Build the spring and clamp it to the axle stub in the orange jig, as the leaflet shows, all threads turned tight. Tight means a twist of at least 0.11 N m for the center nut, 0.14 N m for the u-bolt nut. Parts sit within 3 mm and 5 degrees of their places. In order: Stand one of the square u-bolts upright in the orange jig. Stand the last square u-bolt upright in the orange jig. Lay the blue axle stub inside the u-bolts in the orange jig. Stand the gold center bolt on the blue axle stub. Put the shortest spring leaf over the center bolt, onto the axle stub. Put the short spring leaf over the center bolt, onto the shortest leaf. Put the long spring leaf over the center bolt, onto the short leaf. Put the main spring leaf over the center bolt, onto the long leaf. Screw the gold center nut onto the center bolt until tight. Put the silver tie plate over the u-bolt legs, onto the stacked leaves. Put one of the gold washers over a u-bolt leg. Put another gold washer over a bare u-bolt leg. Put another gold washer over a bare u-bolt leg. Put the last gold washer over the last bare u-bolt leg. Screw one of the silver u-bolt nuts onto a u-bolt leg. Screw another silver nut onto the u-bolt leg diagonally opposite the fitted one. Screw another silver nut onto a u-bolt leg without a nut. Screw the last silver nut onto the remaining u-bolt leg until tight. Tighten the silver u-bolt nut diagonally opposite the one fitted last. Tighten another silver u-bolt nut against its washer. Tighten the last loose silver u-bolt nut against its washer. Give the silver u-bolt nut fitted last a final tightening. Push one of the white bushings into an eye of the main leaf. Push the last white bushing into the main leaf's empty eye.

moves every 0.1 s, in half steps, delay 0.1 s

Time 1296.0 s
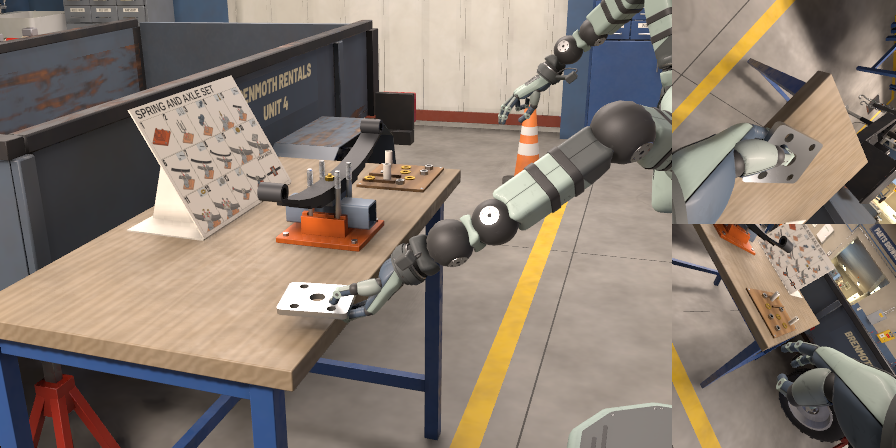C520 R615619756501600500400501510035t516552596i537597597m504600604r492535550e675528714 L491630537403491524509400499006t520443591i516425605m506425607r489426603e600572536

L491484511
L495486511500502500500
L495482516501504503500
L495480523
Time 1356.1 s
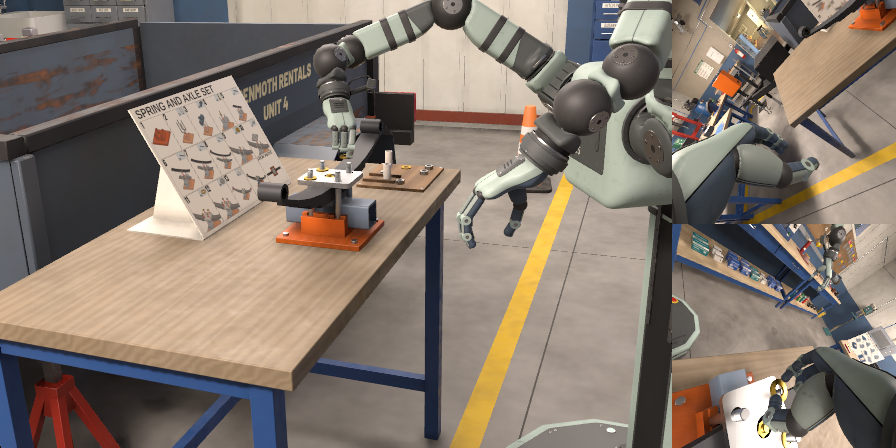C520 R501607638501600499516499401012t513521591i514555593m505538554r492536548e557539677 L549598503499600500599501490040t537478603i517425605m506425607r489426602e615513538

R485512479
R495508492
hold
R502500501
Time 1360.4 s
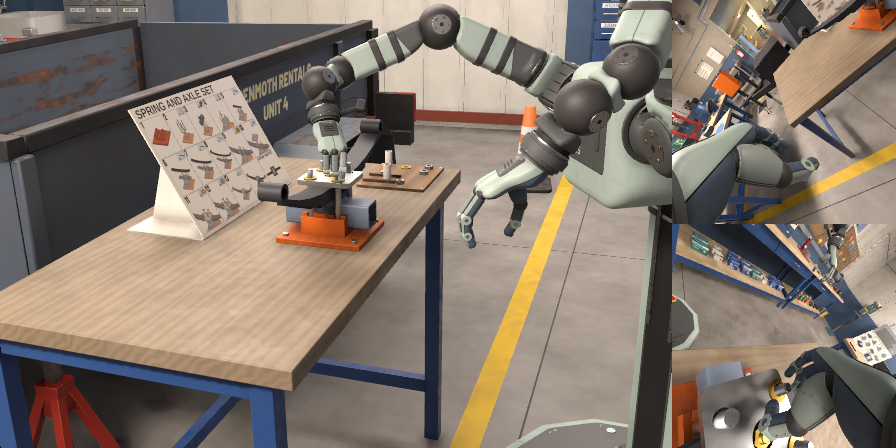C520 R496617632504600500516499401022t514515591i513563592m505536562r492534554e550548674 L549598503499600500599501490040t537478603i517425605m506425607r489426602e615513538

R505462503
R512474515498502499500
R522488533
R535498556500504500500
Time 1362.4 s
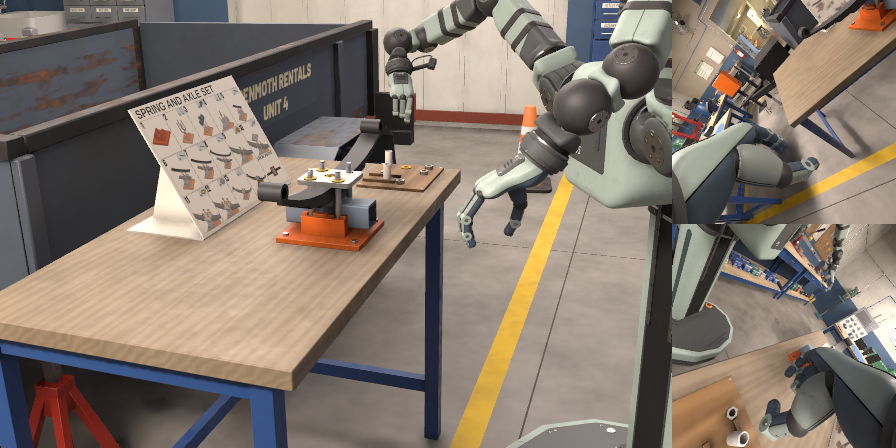C520 R536609722501600497497497400022t513515590i513563592m505536562r492534555e588540718 L549598503499600500599501490040t537478603i517425605m506425607r489426602e615513538

R511502619503506499500e516574546
R511514602500506500500e496566528
R507538578500506500500
R504566550
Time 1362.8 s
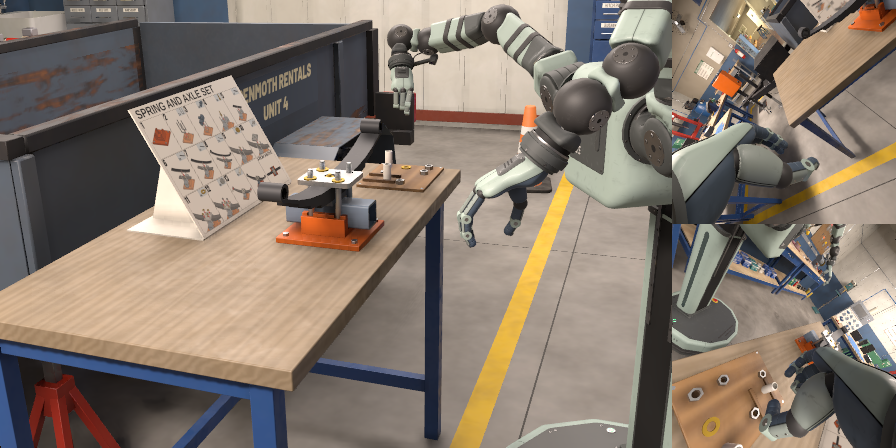C520 R538610745501600497493497400022t513515590i513563592m505536562r492534555e592556729 L549598504499600500599501490040t537478603i517425605m506425607r489426602e615513538

R504594524
R503602507
R501592498
R501568498
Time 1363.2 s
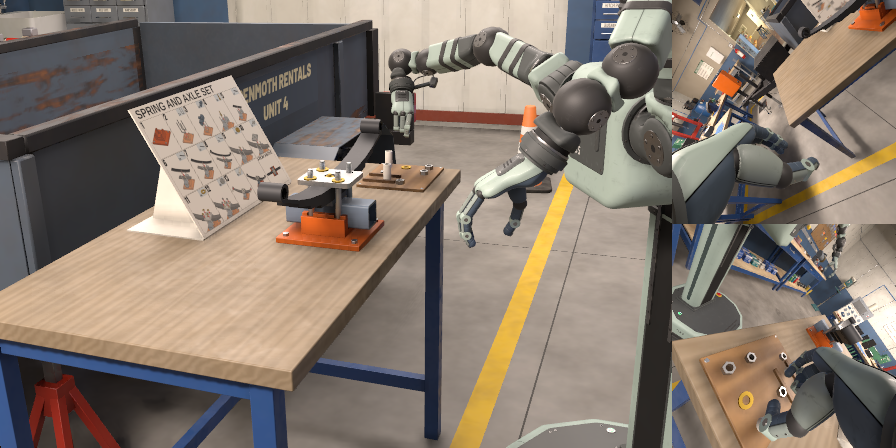C520 R539629754501600496491497401022t513515590i513563592m505536562r492534555e588568731 L549598504499600500599501490040t537478603i517425605m506425607r489426602e615513538

R501544498
R501524498
R502510497
hold
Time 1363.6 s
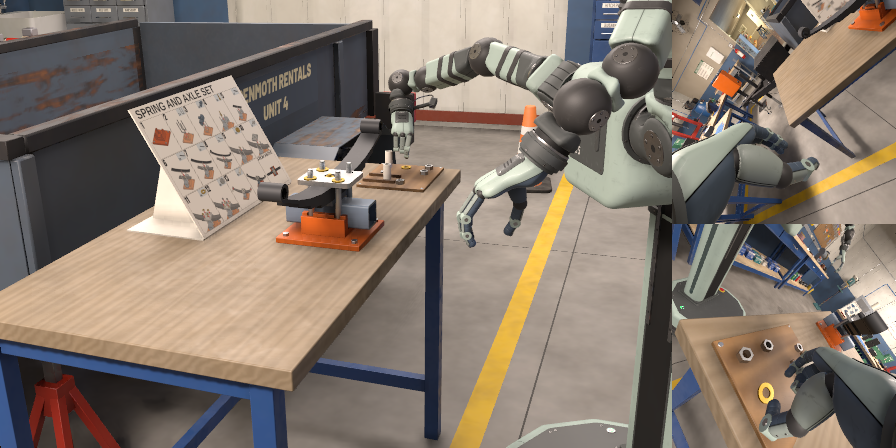C520 R539640755501600497491497400022t513515590i513563592m505536562r492534555e586573731 L549598503499600500599501490040t537478603i517425605m506425607r489426602e615513538

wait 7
R502498497
hold
R502496497
R502496497
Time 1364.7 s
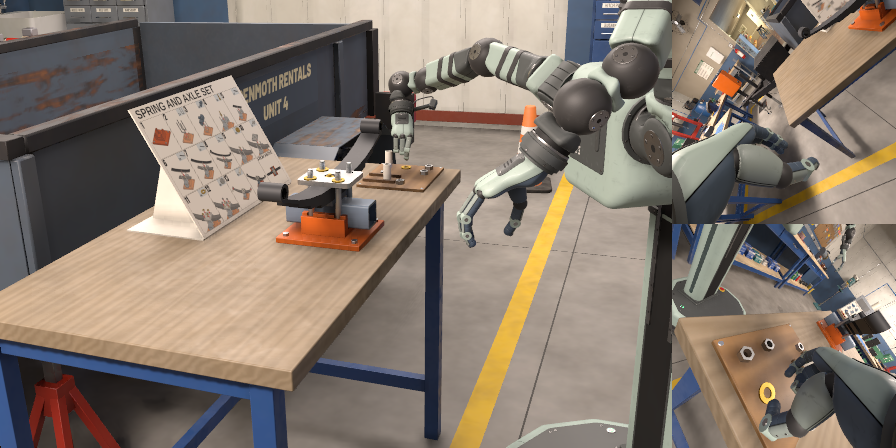C520 R539641754501600497490497401022t513515590i513563592m505536562r492534555e586573731 L549598503499600500599501490040t537478603i517425605m506425607r489426602e615513538

hold
R502500497
R502508497
R501518498
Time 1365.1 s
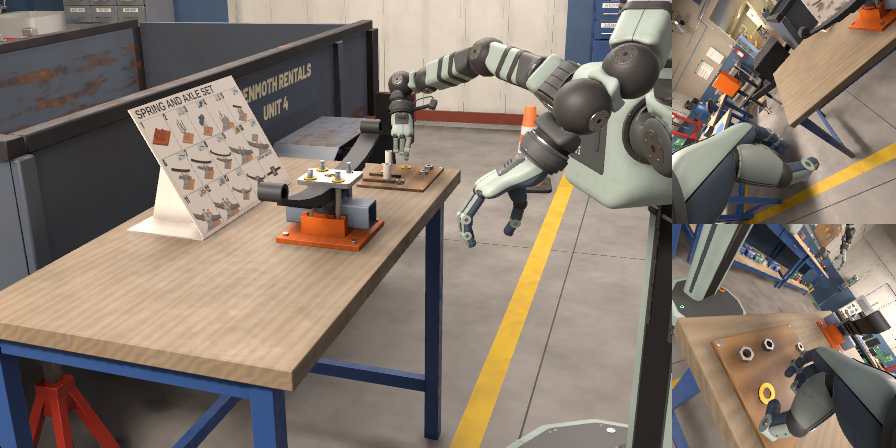C520 R539641754501600497490497401022t513515590i513563592m505536562r492534555e586573731 L549598503499600500599501490040t537478603i517425605m506425607r489426602e615513538

R503524499500502500500
R503522499
R503518499
R501512498
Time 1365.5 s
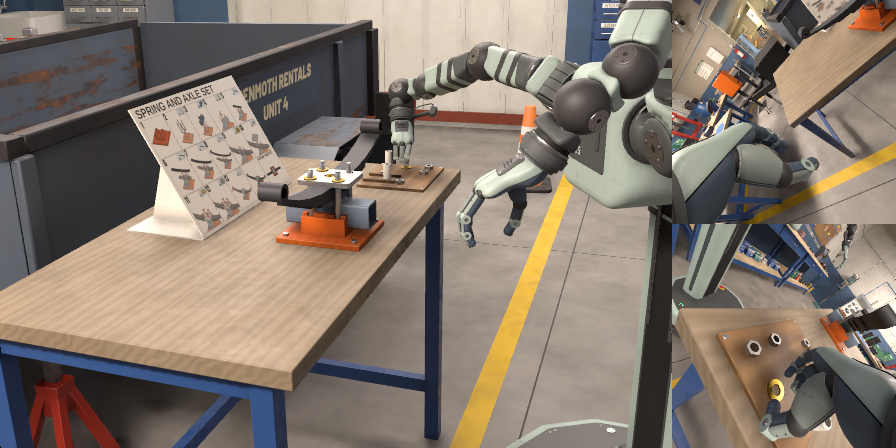C520 R539646754501600497490497401022t513515590i513563592m505536562r492534555e585576731 L549598503499600500599501490040t537478603i517425605m506425607r489426602e615513538

hold
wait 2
Rt501504500i501496500
Rt501505500i501495500
Ri501495500
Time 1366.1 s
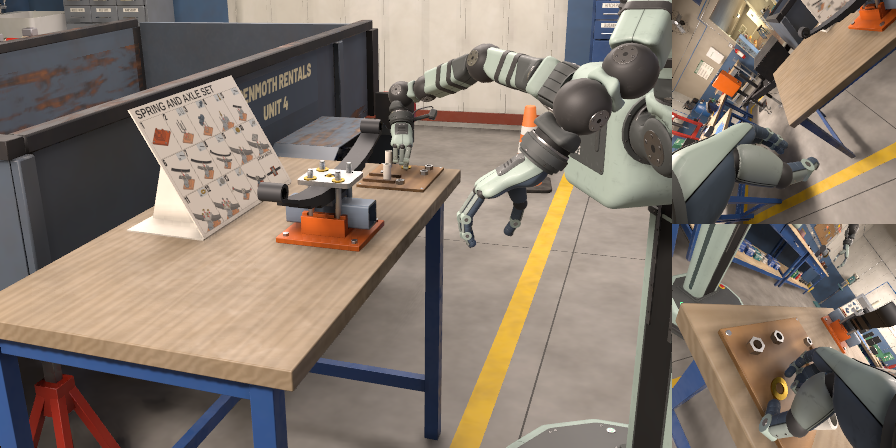C520 R539647754501600497489497401021t513516590i514563592m505536562r492534555e585577731 L549598503499600500599501490040t537478603i517425605m506425607r489426602e615513538

Ri500495500
Rt500502500i500495500
Ri500495500
Rt500502500i501495500
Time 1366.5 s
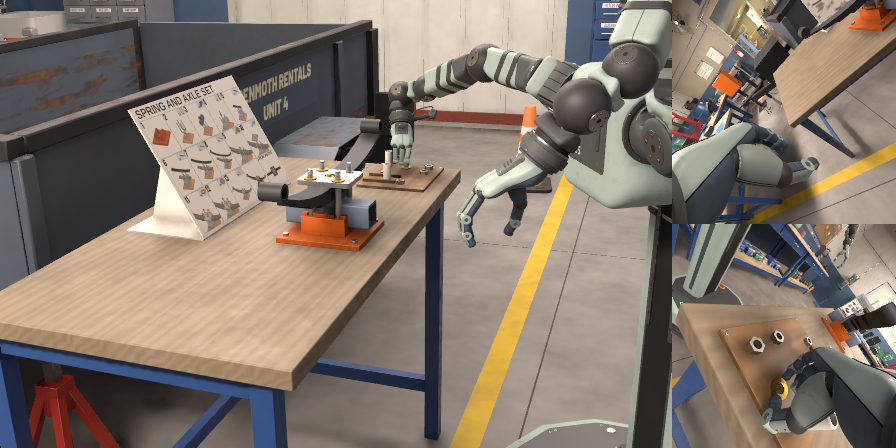C520 R539647754501600497490497401014t514520590i514557592m505536562r492534555e585577731 L549598503499600500599501490040t537478603i517425605m506425607r489426602e615513538

Rt501503500i501495500
Rt500500499i500499499
Rt500503499i500497498m500500499r500500499
Rt500504498i500496497m500500497r500500497
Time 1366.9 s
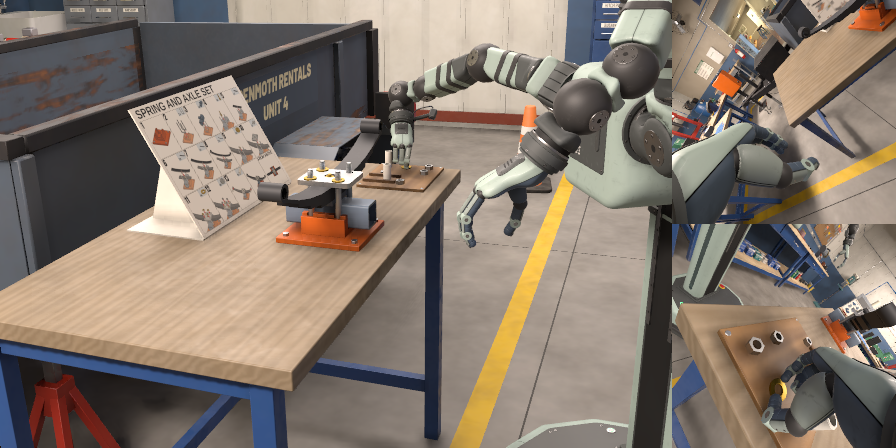C520 R539647754501600497490497401011t514521591i515553592m505536562r492534555e585577731 L549598503499600500599501490040t537478603i517425605m506425607r489426602e615513538

Ri501495498
Rm500500497
R502494497m500500497r500500498
R502490497r500500498
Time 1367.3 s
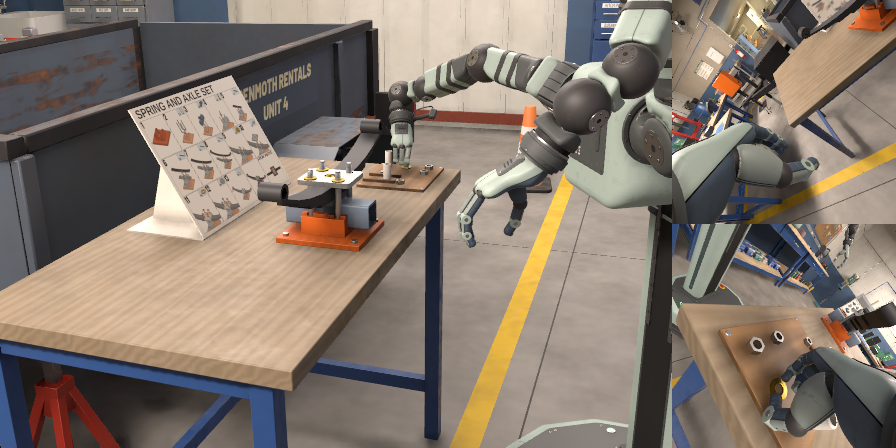C520 R539647754501600497490497401011t514522591i515554592m505537559r492534553e585577731 L549598503499600500599501490040t537478603i517425605m506425607r489426602e615513538

R504486498
R504482498m500500498r500500498
R503480499
R501478498
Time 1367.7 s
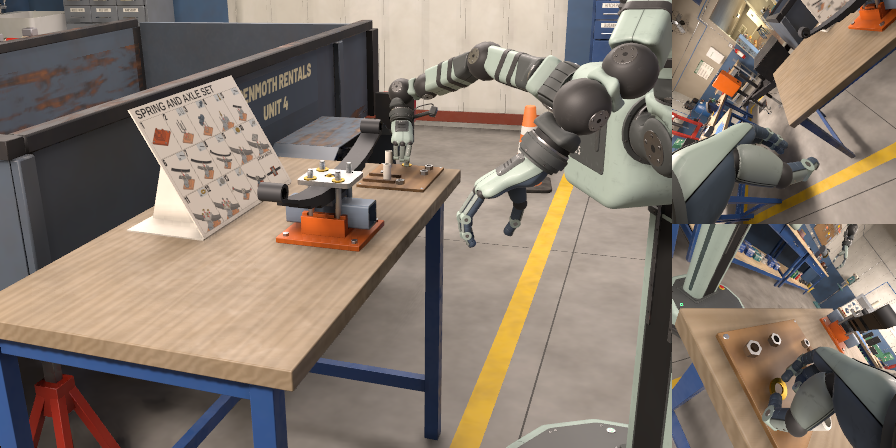C520 R539646754501600497490497401010t515522591i515554592m505537557r492534551e585575731 L549598503499600500599501490040t537478603i517425605m506425607r489426602e615513538

R501478498m500501498r500501499
R502482497
R504488498
hold
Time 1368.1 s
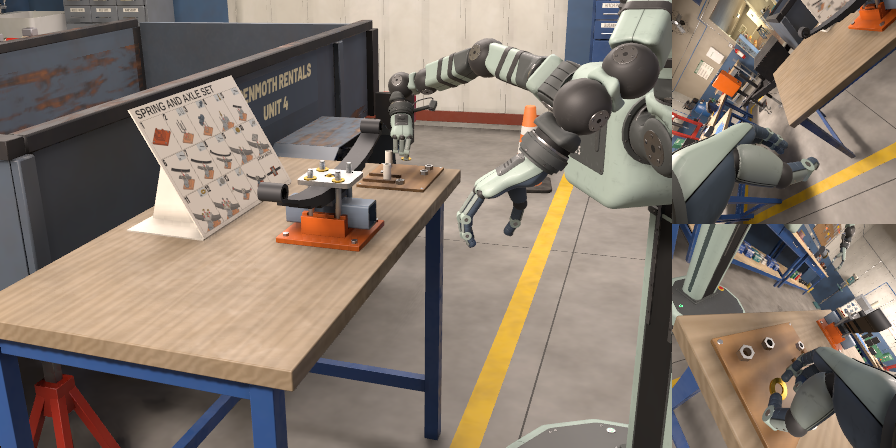C520 R539641754500600497490497401011t515522591i515554592m505537554r492535549e586574731 L549598503499600500599501490040t537478603i517425605m506425607r489426602e615513538

hold
hold
R504478498
R504454498
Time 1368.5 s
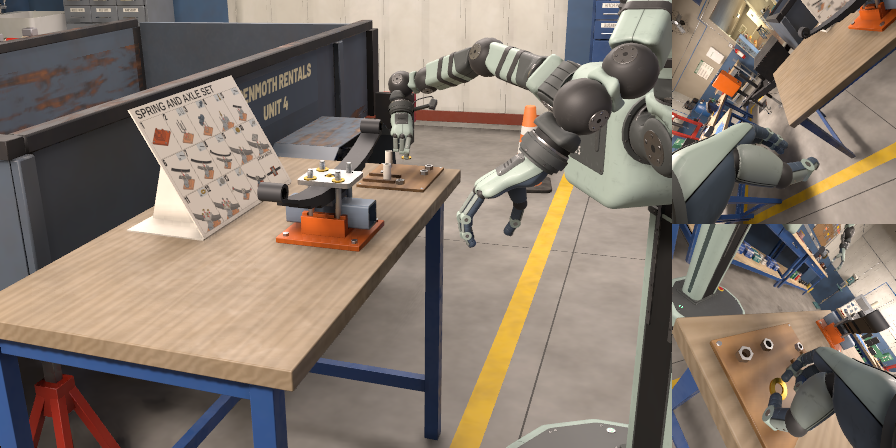C520 R539640754501600497490497401011t515522591i515554592m505538554r492535549e586573731 L549598503499600500599501490040t537478603i517425605m506425607r489426602e615513538

R502426497
R502404497
R502386497
R502380497
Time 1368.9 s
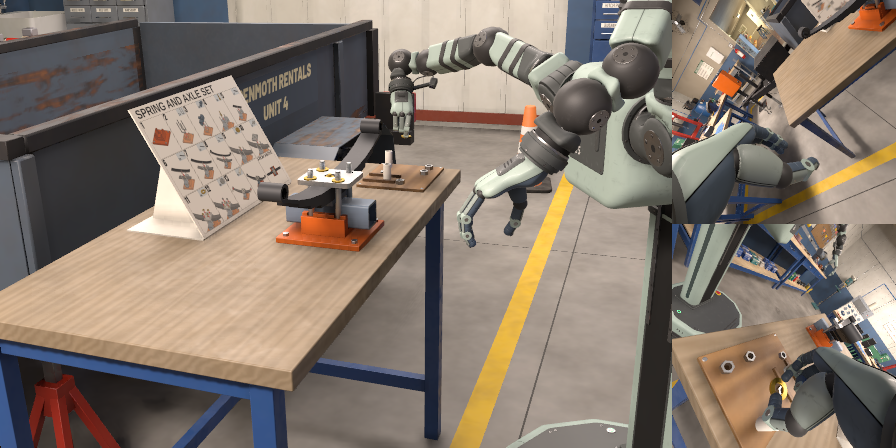C520 R538624754500600497490497401011t515522591i515554592m505538554r492535549e588567731 L549598503499600500599501490040t537478603i517425605m506425607r489426602e615513538

R503382492
R497392482
R488418459e509438479
R479446432
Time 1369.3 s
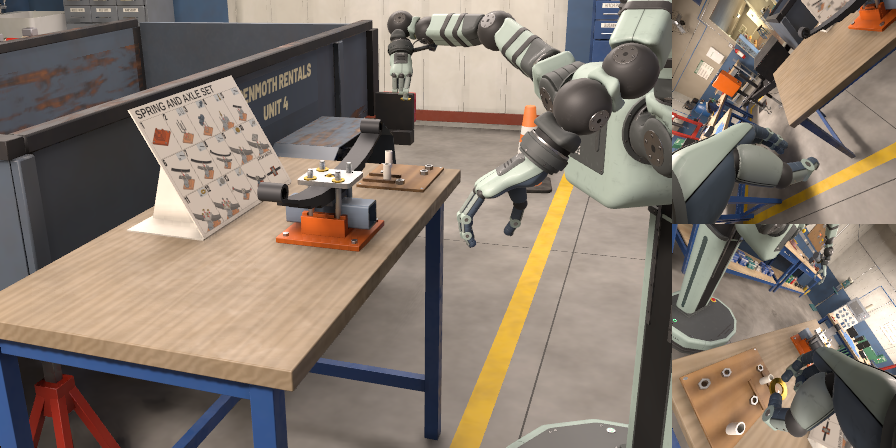C520 R537600752500600497490497401011t515522591i515554592m505538554r492535549e590558729 L549598503499600500599501490040t537478603i517425605m506425607r489426602e615513538

R471472408501500498500
R465490392499500497500
R460498384499500497500
R460500381499500497500
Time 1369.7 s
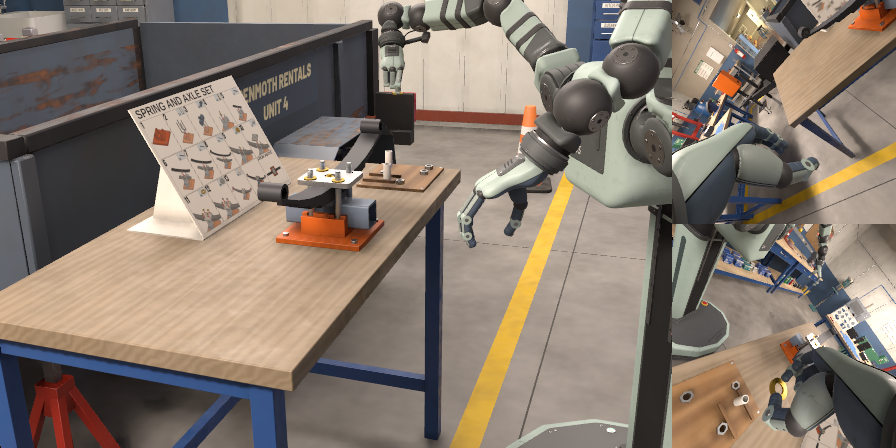C520 R531595732502600497490498400011t515522591i515554592m505538554r492535549e592544723 L549598503499600500599501490040t537478603i517425605m506425607r489426602e614513538

R460500381
R461498382498500499500
R461498382499500497500
R460500384
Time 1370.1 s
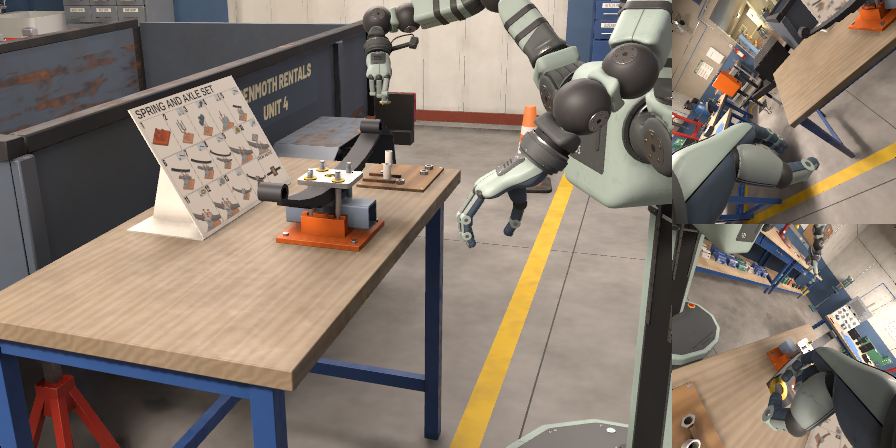C520 R523595710504600498490498400011t515522591i515554592m505538554r492535549e588535714 L549598503499600500599501490040t537478603i517425605m506425607r489426602e614513538

R460500384
R460500384499502497500
R460498384
R460498384499500497500
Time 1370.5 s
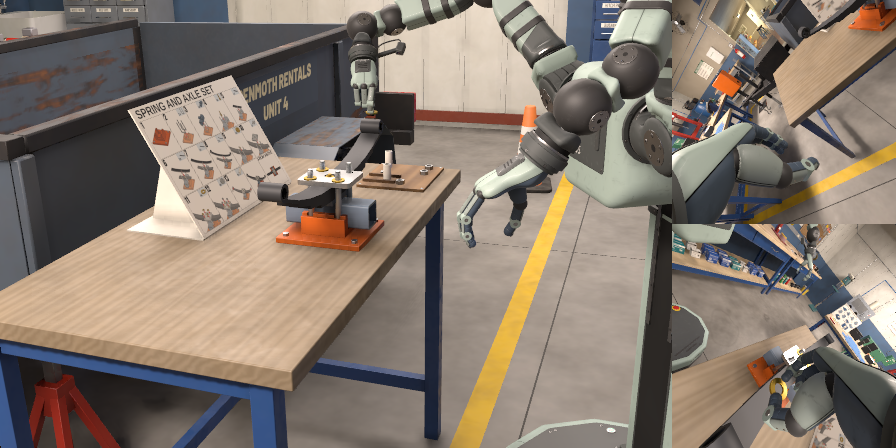C520 R513596682507600498490499401011t515522591i515554592m505538554r492535549e581531705 L549598503499600500599501490040t537478603i517425605m506425607r489426602e615513538

R462498385
R464500386
R466510397500500500500
R473526413499500497500
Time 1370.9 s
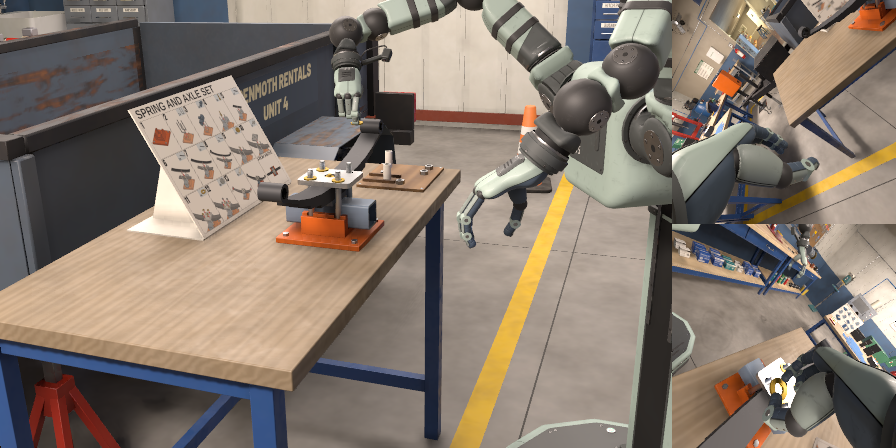C520 R505596658509600499490500400011t515522591i515554592m505538554r492535549e571532696 L549598503499600500599501490040t537478603i517425605m506425607r489426602e615513538

R482546443
R489556469
R498548489
R502532497
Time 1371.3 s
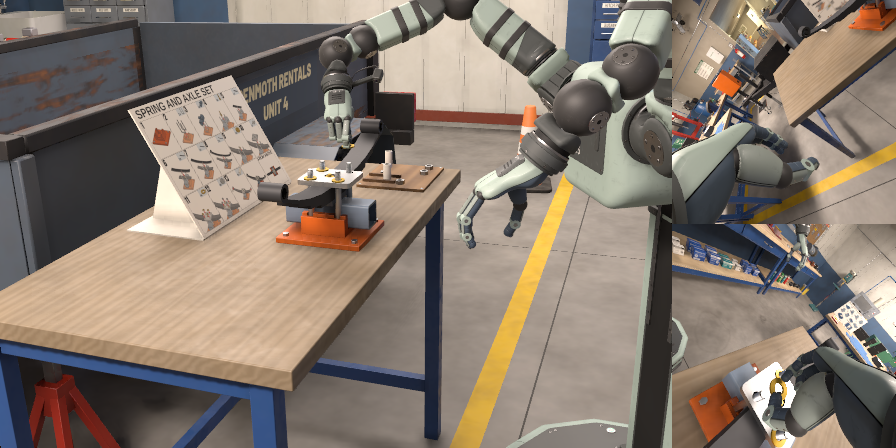C520 R501606647510599499490500401011t515522591i515554592m505538554r492535549e563536689 L549598503499600500599501490040t537478603i517425605m506425607r489426602e615513538

R503516502
R503508502
hold
hold
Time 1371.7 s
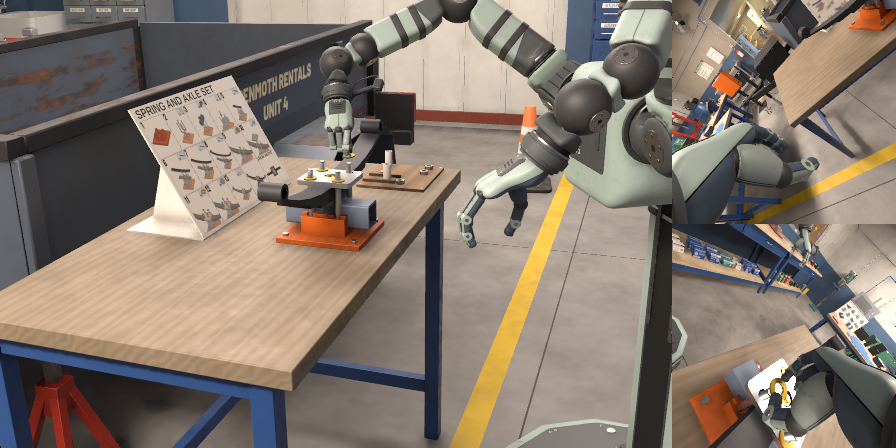C520 R501610647510599499490500401011t515522591i515554592m505538554r492535549e562537688 L549598503499600500599501490040t537478603i517425605m506425607r489426602e615513538

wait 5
R501498503
hold
R503500502
hold
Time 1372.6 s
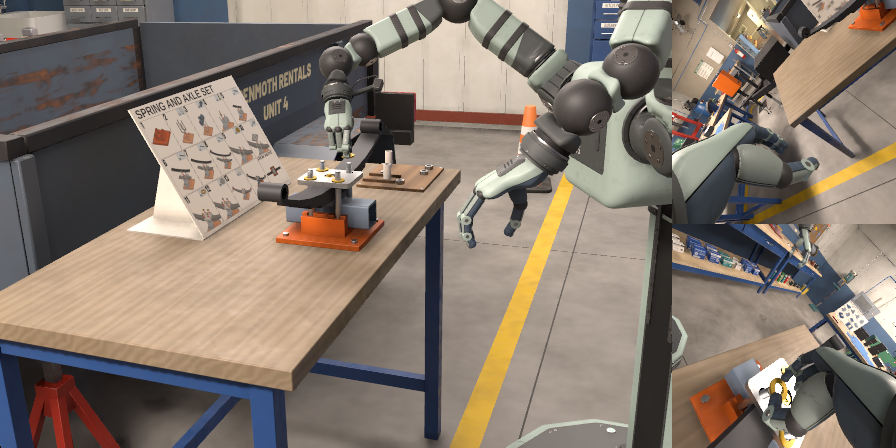C520 R501610647510599499490500401011t515522591i515554592m505538554r492535549e562537688 L549598503499600500599501490040t537478603i517425605m506425607r489426602e615513538

hold
R503504499501500498500
R504512498503500495500
R504518498
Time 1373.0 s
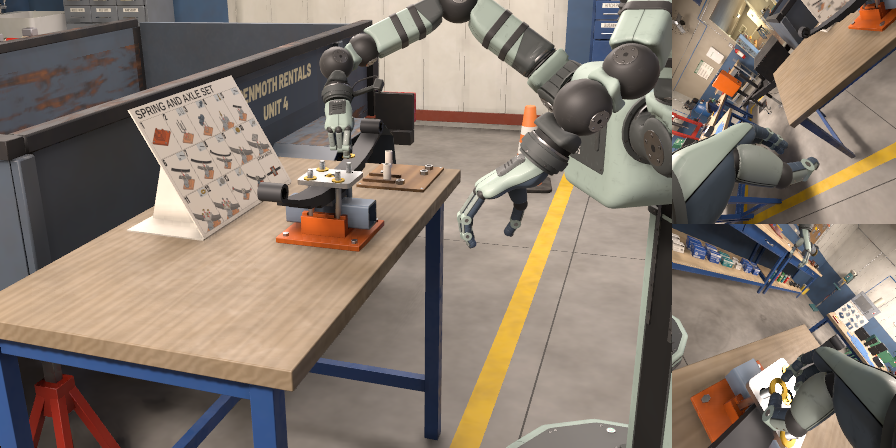C520 R501610647510599499490500401011t515522591i515554592m505538554r492535549e562537688 L549598503499600500599501490040t537478603i517425605m506425607r489426602e615513538

R503518499
R502518501
R502518501
R502516501
